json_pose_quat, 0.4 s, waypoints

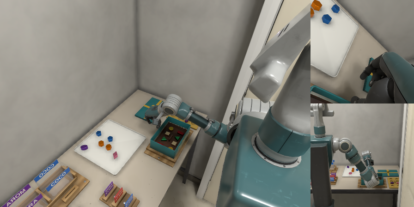R 440 -383 910, -4 -16 -99, 98 -21 0, 22, tips 15 21 124, 15 73 125, 6 43 74, -10 40 66, -22 39 59. Base. Camera 170 287 1628, 29 -72 -63, -92 -40 4
{"arm": {"position": [0.440, -0.383, 0.910], "rotation": [0.050, 0.776, 0.625, -0.064], "gripper": 0.022, "thumb": [0.015, 0.021, 0.124], "index": [0.015, 0.073, 0.125], "middle": [0.006, 0.043, 0.074], "ring": [-0.010, 0.040, 0.066], "little": [-0.022, 0.039, 0.059]}, "base": [0.000, 0.000, 0.000]}

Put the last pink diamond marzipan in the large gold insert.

{"arm": {"position": [0.530, -0.239, 0.894], "rotation": [0.020, 0.792, 0.609, -0.027], "little": [-0.021, 0.039, 0.059]}}
